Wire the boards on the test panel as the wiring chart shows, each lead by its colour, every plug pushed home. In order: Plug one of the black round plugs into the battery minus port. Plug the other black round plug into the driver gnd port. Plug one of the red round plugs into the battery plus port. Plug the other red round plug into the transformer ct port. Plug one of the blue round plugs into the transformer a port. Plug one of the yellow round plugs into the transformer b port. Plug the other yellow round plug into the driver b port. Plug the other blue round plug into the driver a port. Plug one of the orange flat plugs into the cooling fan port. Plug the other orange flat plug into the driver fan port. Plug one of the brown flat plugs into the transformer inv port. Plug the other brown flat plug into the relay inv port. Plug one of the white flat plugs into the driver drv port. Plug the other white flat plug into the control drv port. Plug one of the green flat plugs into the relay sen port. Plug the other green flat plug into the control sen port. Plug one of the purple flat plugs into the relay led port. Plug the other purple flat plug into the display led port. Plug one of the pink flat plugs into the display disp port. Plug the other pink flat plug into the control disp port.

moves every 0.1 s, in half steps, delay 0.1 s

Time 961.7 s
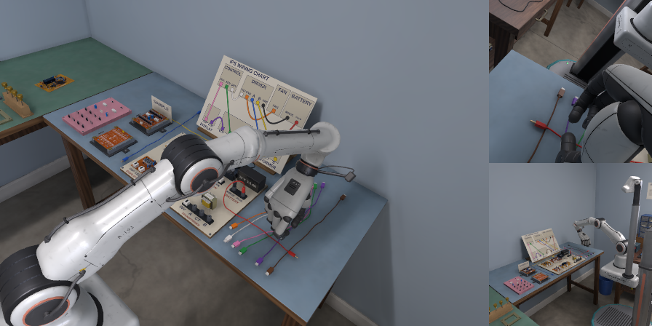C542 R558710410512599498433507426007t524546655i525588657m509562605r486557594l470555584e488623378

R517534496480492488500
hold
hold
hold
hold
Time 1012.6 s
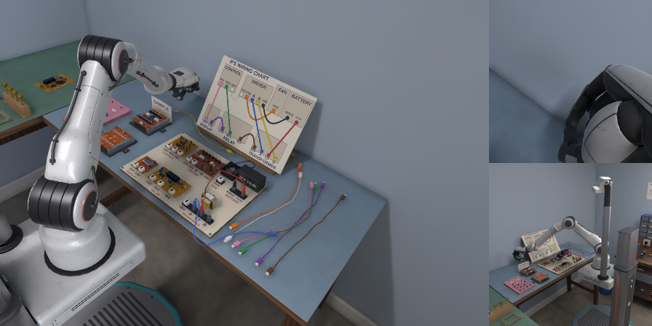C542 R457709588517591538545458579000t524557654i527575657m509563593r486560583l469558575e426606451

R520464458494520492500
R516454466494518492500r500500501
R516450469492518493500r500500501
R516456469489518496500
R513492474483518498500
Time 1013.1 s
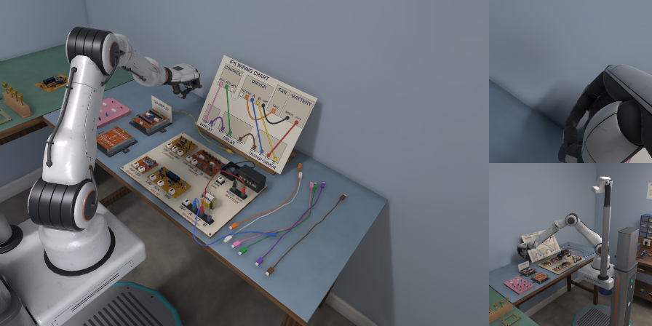C542 R463699578528591529556460572000t524557654i527576656m509562596r486559585l469557577e422599445

R507530484479516499500
R504554492477516503500
R503554497478514505500t500502499
R502554499478512508500
R500556500478512510500
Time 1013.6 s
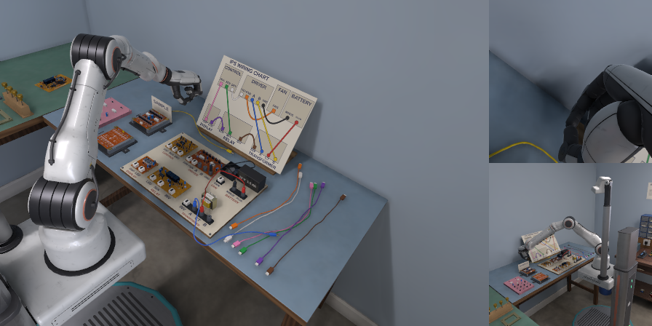C542 R465710574528596506567475570000t524557654i527576656m509562596r486559586l469557577e421605451

R502554499479510512500
R502550499480508514500
R502540499484506515500
R500530500490504513500
R502516499493502508500
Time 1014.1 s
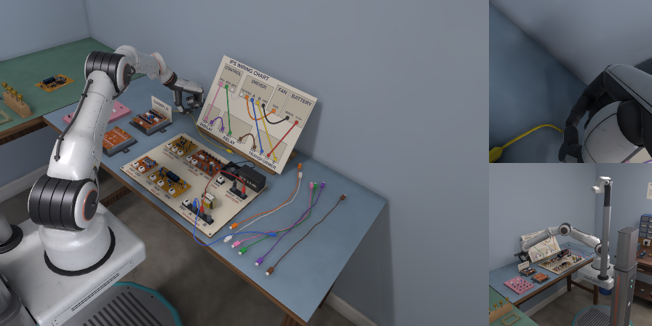C542 R464725573515598486574498567000t524557654i527576656m509562596r486559586l469557577e424622461

R500504497
hold
hold
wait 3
R502496499
Ri501498499
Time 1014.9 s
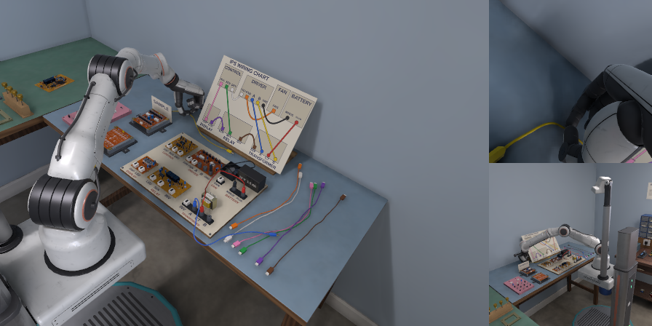C542 R464725573514598485575500567000t524557654i527576656m509562596r486559586l469557577e424623461

R502496496
Ri500498499
hold
Rt501501500i500499500m500500501r500500501l501500501
Rt500496500i499504500m500500503r500500503l501500502
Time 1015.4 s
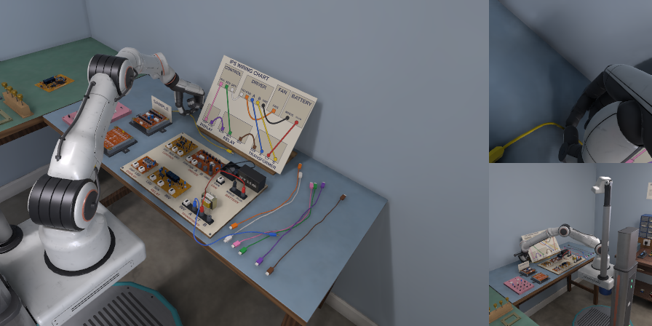C542 R464725573514598485575500567000t524557654i527575656m509562596r486559586l469557577e425623461

Rt500490501i498511500m499502505l501498504
Rt500488502i498513500m499501505r500500503l501498504
Rt500491500r500500503l500498504
Rm500500503r500500503l500500503
Rt500499499m500500502
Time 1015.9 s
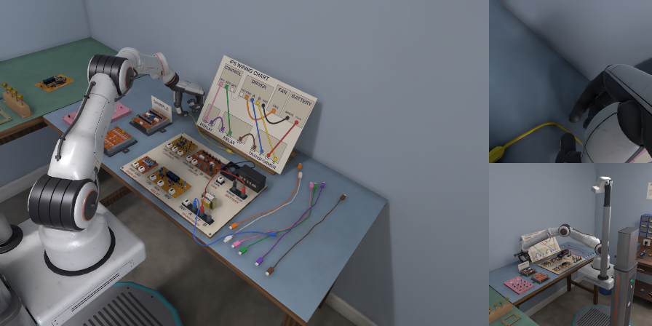C542 R464725573514598485575500567010t524545655i525589657m509563602r486559591l470555583e425623461

Rm500499502r500499502
Rm500499502
hold
Rr500499501
hold
R496494501
R486486509
R477474516503500500500
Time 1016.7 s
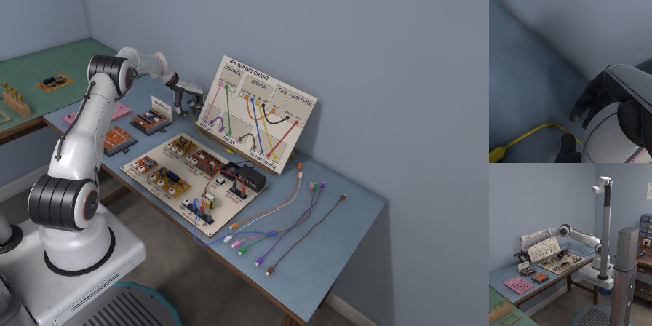C542 R463725574514598485575500567009t524545654i525589657m509562605r486557594l470555584e424623461

R471464518504502502500
R471458518508506507500
R475462517517510512500
R478468518524514517500
R475478520526516520500
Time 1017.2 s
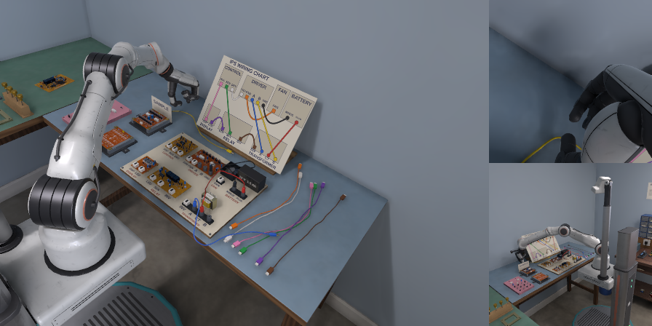C542 R456716580507600494578498562009t524545654i525589657m509562605r486557594l470555584e422621461

R473484524528516519500
R472490526528516519500
R473494527526516520500
R473498527526516520500
R478500520521514514500
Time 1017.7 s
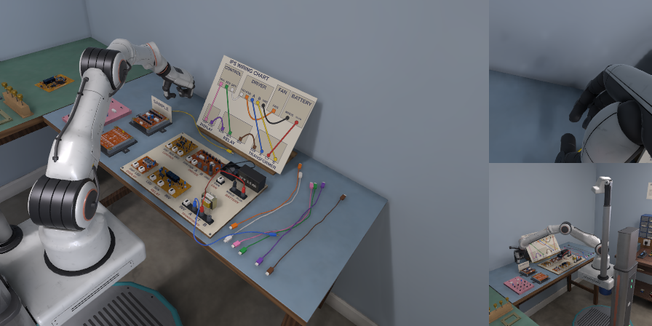C542 R448713589490598519587499549009t524545654i525590657m509562605r486557594l470555584e422617459

R488496510511506507500
hold
hold
hold
R506480501506502488500
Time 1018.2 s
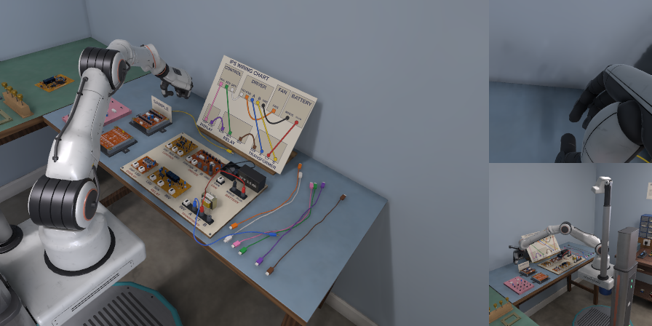C542 R445713592486596526589500545009t524545654i525590657m509562605r486557594l470555584e421617458

R511460504510502474500t501503499i501497498m500500499r500500498l500500499
R508450507513500469500t500501500i500499500m500500501r499500500l501500500
R511450507514500470500t500504499i500497499m500500498r500500498l501501499
R511454507514498470500t501506498i501494498m500500495r500500496l501501496
R511452507517498471500t501508497i501492496
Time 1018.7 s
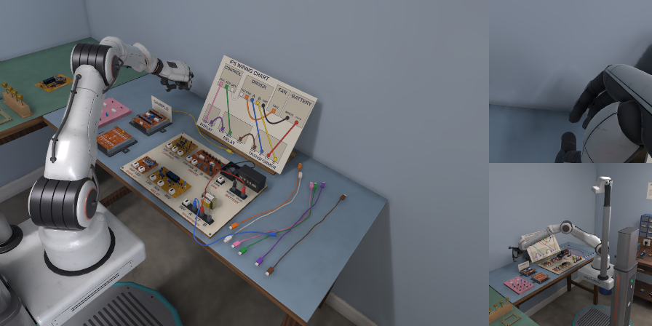C542 R449703594508593536587476543005t524548654i525587656m509562604r486557592l470556583e417614457

R511452507519496472500t500498501i500501501m500500503r500500502l500499502
R511454507520494474500t499494503i499505503m500500503r500500503l500500503
R513456507518492475500m500500503r500500503l500500503
R513454507519490476500m500500502r500500502l500500501
R513452507521490478500
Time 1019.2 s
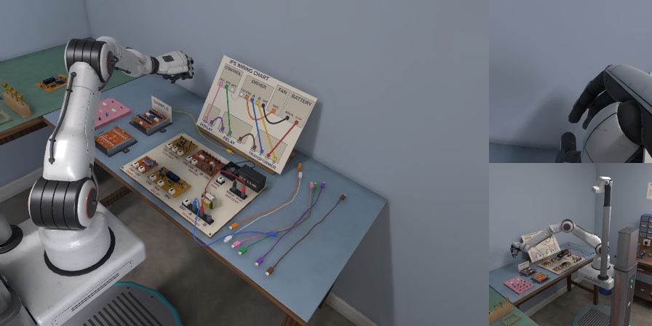C542 R453690598528581551575448542007t524546655i525588657m509561604r486557593l470556584e415610455

R512454506522488480500
R513454507522486480500
R515454506522484482500
R515454506521482485500
R515454506520480486500
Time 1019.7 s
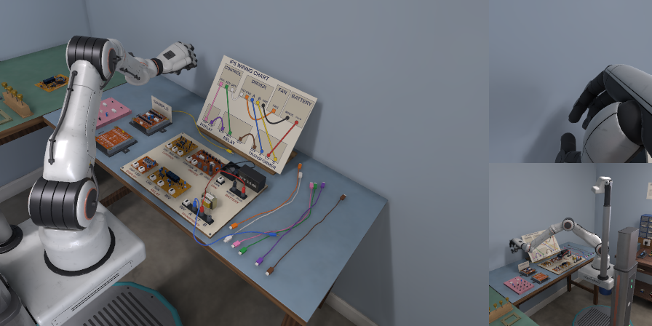C542 R457677601534564569558428538008t524546655i525588657m509561605r486557594l470555584e418607453

R513454507520478489500
R516454507520478489500
R518454506519476492500
R515458503518476493500
R511468491513474494500
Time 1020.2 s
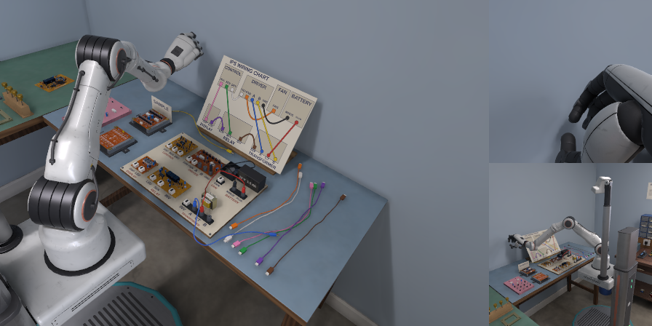C542 R461663605522546586541416535008t524546655i525588657m509561605r486557594l470555584e426606450

R503488482508472494500
R498508476503470497500
R493528475500468500500
R491536474496468501500
R491540474494468502500
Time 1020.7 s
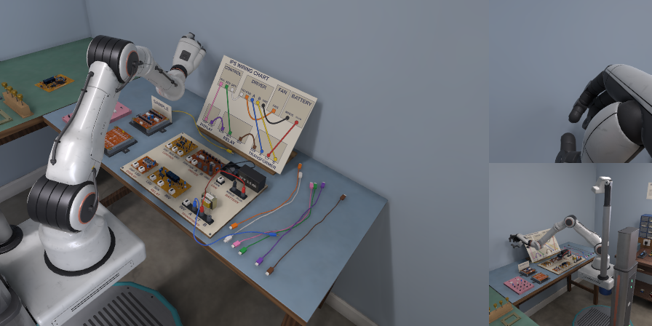C542 R458666600502544590528414542008t524546655i525588657m509561605r486557594l470555584e432604448

R490536475494466502500
R490538475493466503500
R491538474490466503500
R490536475487466503500
R491536476487466503500
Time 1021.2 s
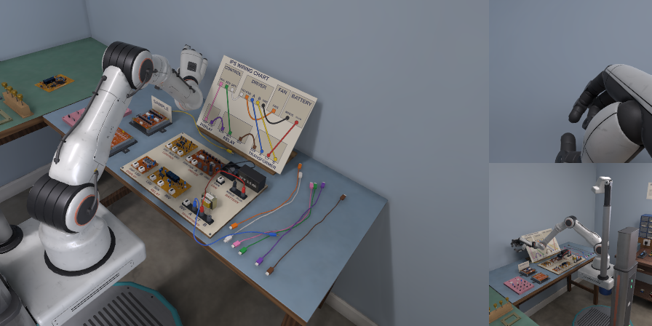C542 R453677594474551582515418555008t524546655i525588657m509561605r486557594l470555584e441608448

R491538476486466501500
R491536476484468500500
R490536478480468498500
R490534478479470496500
R490534478479470494500
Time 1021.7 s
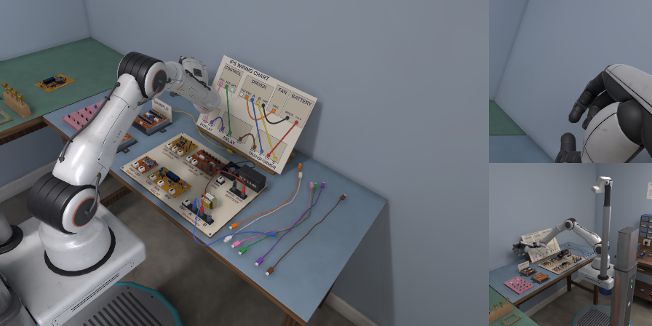C542 R449688587452562562496428569008t524546655i525588657m509561605r486557594l470555584e449614450

R490534478480472491500
R490532478477474488500
R488530479476476486500
R488530479475478485500
R486532480476480483500
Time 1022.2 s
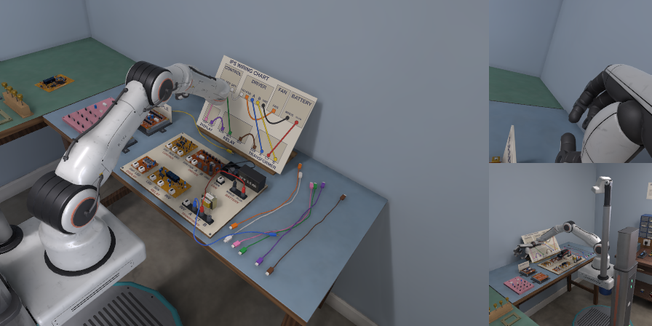C542 R445699580447578534471446579008t524546655i525588657m509561605r486557594l470555584e452621452

R488530482475482482500
R489530480475484479500
R490528482474486477500
R488530482474488475500
R489530486476492473500
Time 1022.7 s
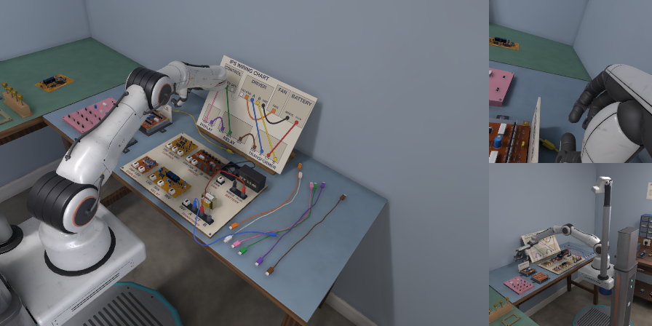C542 R442709574459591505451474583008t524546655i525588657m509561605r486557594l470555584e450627456

R490530488476494473500
R492528491479494474500
R498518494488496482500
hold
hold
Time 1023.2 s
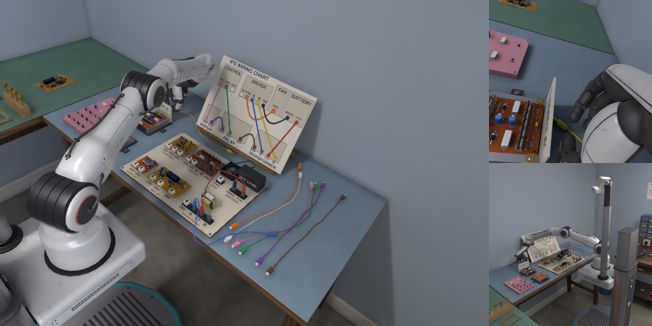C542 R442717571478597486444499583008t524546655i525588657m509561605r486557594l470555584e445633460

hold
hold
hold
R497498497
hold
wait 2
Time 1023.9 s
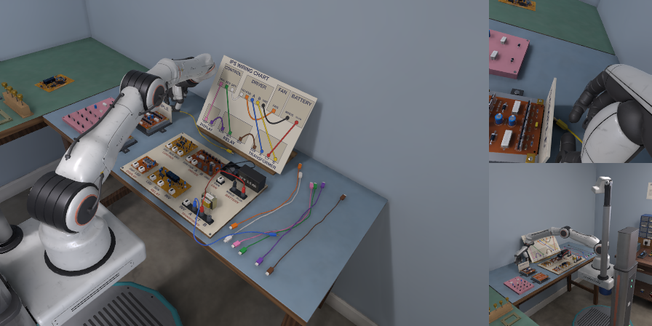C542 R441717571478597487444499583008t524546655i525588657m509561605r486557594l470555584e445632460

R504484502513506507500
R509470508526512513500
R516462510533516512500
R516466510532518508500
R513468510530520502500
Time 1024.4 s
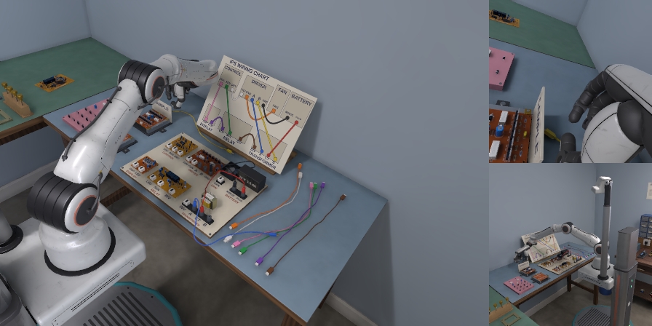C542 R443711575471596507453480586008t524546655i525588657m509561605r486557594l470555584e446623456

R513466510526522497500
R512466508523522494500
R510466510522522490500
R510466510520522484500
R510466512516520482500
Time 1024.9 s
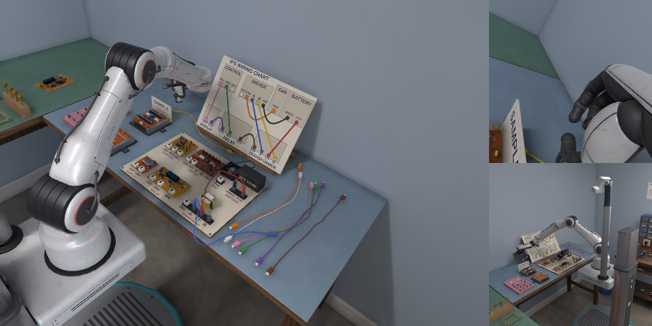C542 R447702580480592534469461587008t524546655i525588657m509561605r486557594l470555584e443608447

R510466512514520479500
R510466512511520478500
R509464511508520478500
R510464512505518478500
R509464514504518479500
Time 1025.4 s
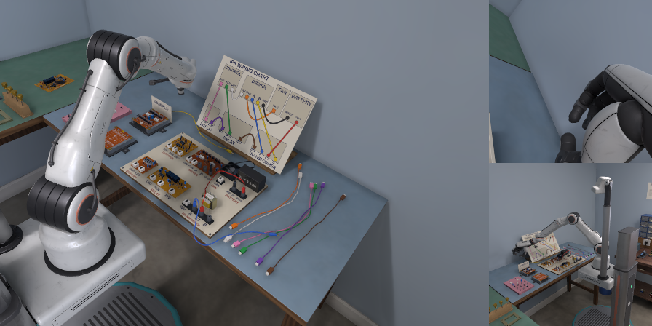C542 R452693585508589545479458588008t524546655i525588657m509561605r486557594l470555584e434597441

R509464514501518479500
R507464512498516478500
R505462509495514481500
R497476497490512485500
R489486486487510487500
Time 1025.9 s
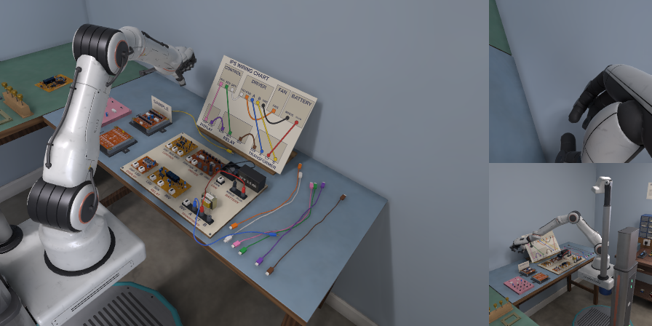C542 R455686587527588540485463592008t524546655i525588657m509561605r486557594l470555584e429595440

R484500480482508491500
R482508478479504494500
R481518477476500496500
R481520477476500499500
R480520475474498500500
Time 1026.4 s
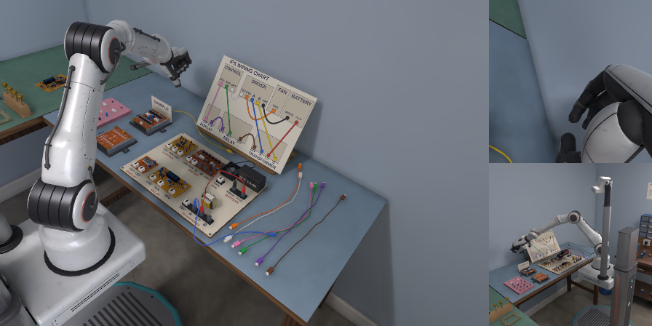C542 R450689581534592522487482597008t524546655i525588657m509561605r486557594l470555584e425594440

R484516477475496505500
R484518477476494509500
R484520477476490512500
R483520475476488515500
R485520476478486518500
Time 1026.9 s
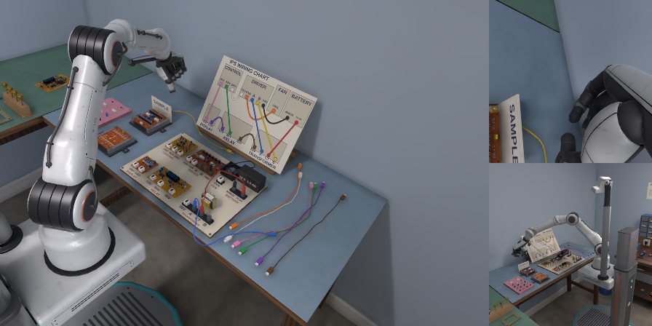C542 R445695574527596502482503598008t524546655i525588657m509561605r486557594l470555584e425597443

R485520476482484522500
R485520476485482525500
R487520474486480527500
R487522474488480530500
R488520476491480533500
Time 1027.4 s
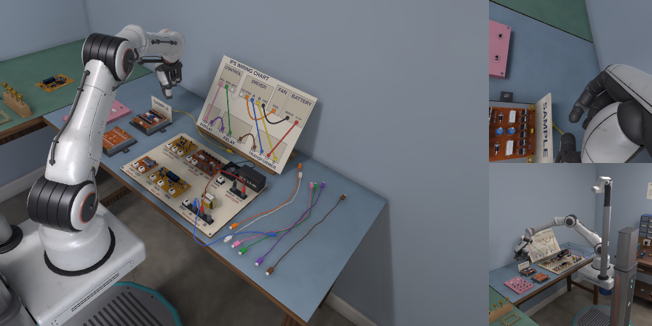C542 R439701567507599490463512592008t524546655i525588657m509561605r486557594l470555584e430603448

R490520478495480535500
R490520478499482534500
R490520478502484534500
R495512484502490524500
hold
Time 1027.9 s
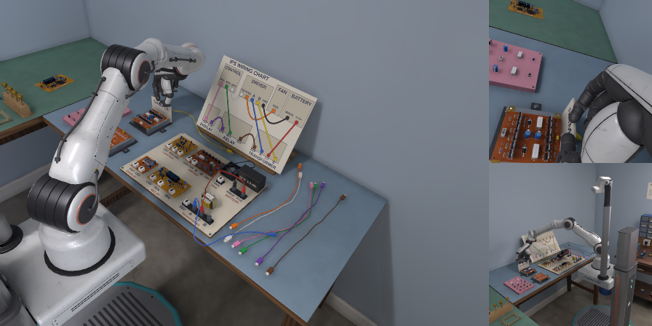C542 R433706562480597487445500584007t524546655i525588656m509561605r486557594l470555584e438611452

hold
hold
B500503500
R502502496500500500500i499499500 B499513500
B498529500
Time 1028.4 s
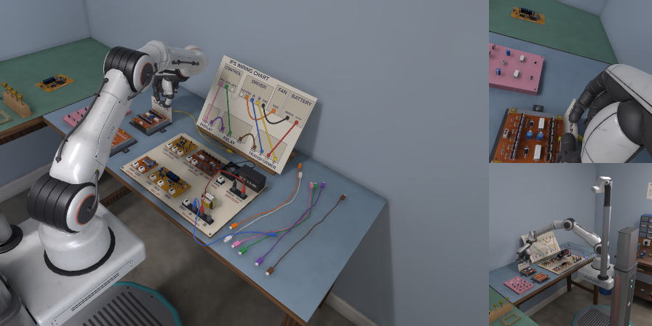C542 R433706562478597487445499584007t524546655i525587656m509561605r486557594l470555584e440612452

B498543500
B498548500
B498545500
B498533500
Ri500501500 B499516500
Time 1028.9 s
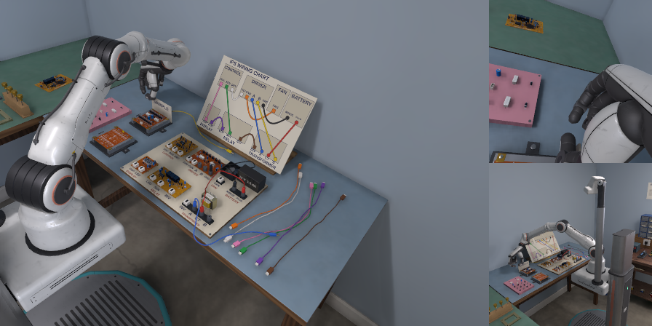C542 R414707576478597487445499583007t524546655i525587657m509561605r486557594l470555584e423613465

hold
hold
hold
hold
hold
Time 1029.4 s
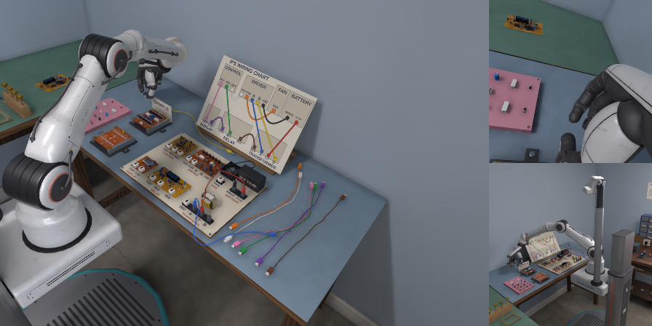C542 R414707577478597487445499583008t524546655i525588657m509561605r486557594l470555584e420612467

hold
hold
R523466510502500499500
R549440522506498498500
R576440533512498496500
R589468536515498493500
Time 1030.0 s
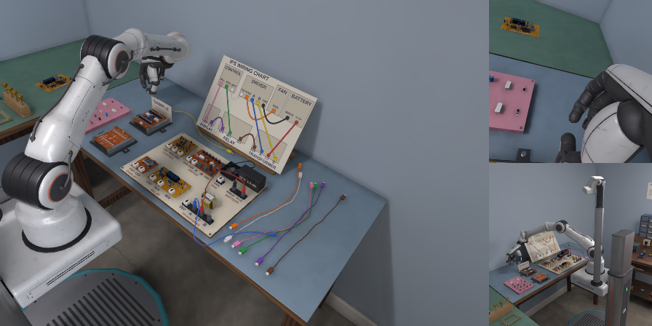C542 R418701580479597489444498583008t524546655i525588657m509561605r486557594l470555584e421614467

R593500522511498494500
R587524499505498496500
R560548466496496501500
R533566442489494506500
R512574442487492506500
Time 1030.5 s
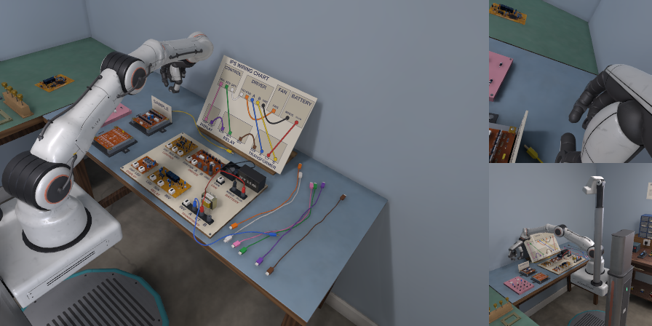C542 R441704580482598492441496581008t524546655i525588657m509561605r486557594l470555584e432626469

R508568452488492504500
R502542470493494503500
hold
R500496497
hold
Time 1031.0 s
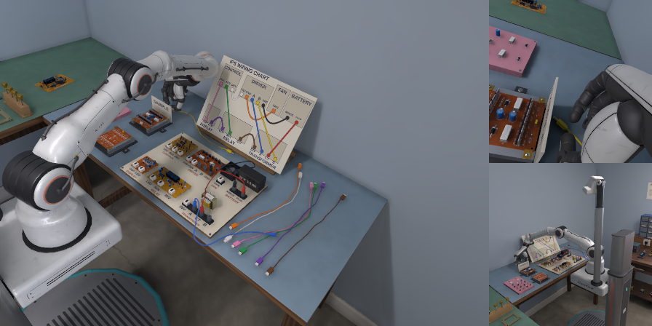C542 R442716572479597485438499578008t524546655i525588657m509561605r486557594l470555584e434629470

hold
hold
R482516507498502501500
R469532515
R471540516499502498500
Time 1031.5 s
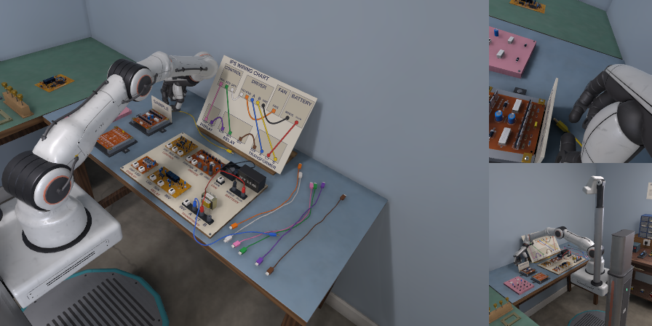C542 R440719573479596484438499579008t524546655i525588657m509561605r486557594l470555584e434630470

R485534510
R494528499
R497522497
R500510497
hold
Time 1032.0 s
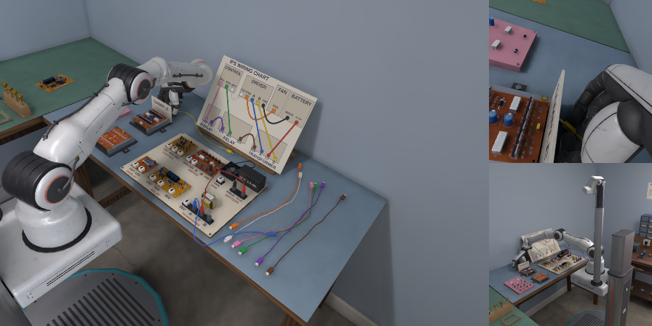C542 R437727575479597484439500579007t524546655i525588657m509561605r486557594l470555584e432635473

hold
Rt500502500i500498500
Rt500505500i500495500
hold
Ri501495500
R500500497t500502500i501495500
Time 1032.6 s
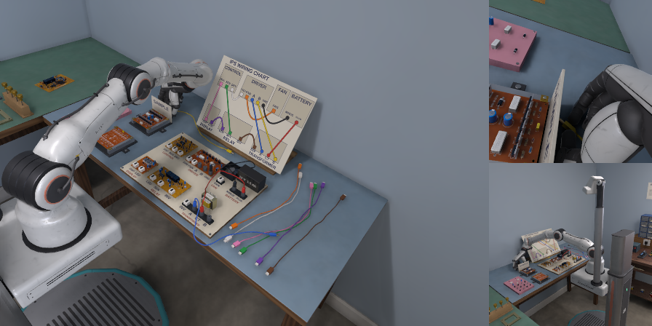C542 R437727575479597484439500579001t525550655i525584657m509561605r486557594l470555584e433635473

Rt500502500i501495500
R500502497t499503500i500495500
Rt500502498i500497498m500501500r500500499
Rm500501498r500501498l501500499
R500500497t501503498i501496498m500500497r500501497l501500498
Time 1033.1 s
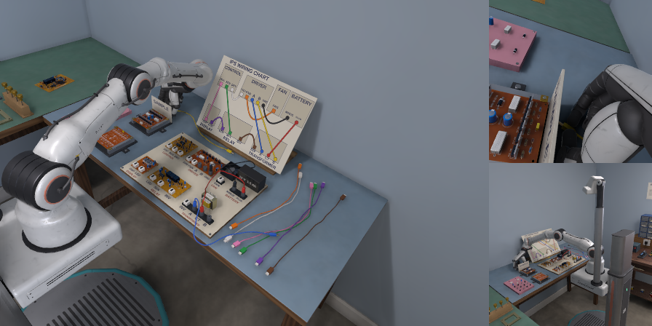C542 R437727575479597484439500579000t524552654i526579656m509562605r486557594l470555584e433635473

hold
hold
hold
hold
Rt500503500m500500499r499500499l500501499
R500492497
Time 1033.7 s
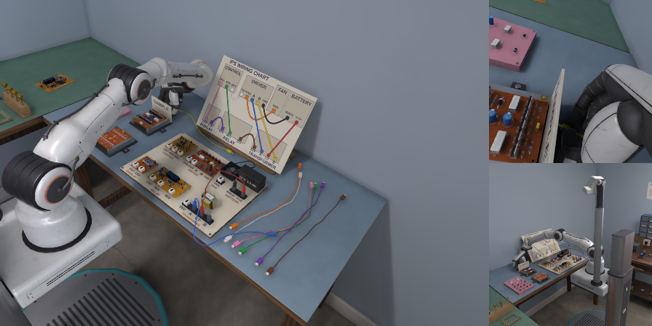C542 R437727575479597484439500579000t525552653i527578656m509561602r486558591l470556582e433635473

R502476499
R504458502502500496500t500503499r500500499
R509438511506500488500t500504499i500497499m500500499l500500499
R515426519509500480500t500505498i500496498m500500498r500501498
R525416531516500472500t501505498i501495498m500500497l501500498
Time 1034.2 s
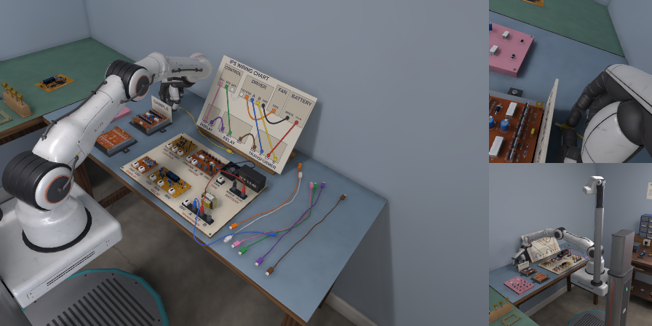C542 R438720577483598486439501579000t525553654i526578656m509562601r486557590l470556581e431630472

R532410539519500469500t501506498i501494498r500501498
R536404538520500468500t501507497i501494497
R536404528519502469500t501508497i501493497
R531402513517504471500t501509496i501492496r500500499
R530400496516504472500
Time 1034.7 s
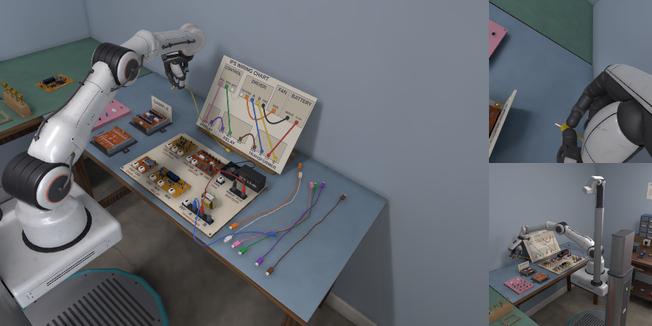C542 R448696587510599501441505580000t525553655i526577657m509562599r486558588l470557579e426617467

R527400476513504471500t501510495i502491495m500501499
R522404464510504474500l500500499
R517410461510502477500t501511495i502490495
R517418461509502480500
R515424462509504480500t502512494i502489494m500500499r500501499
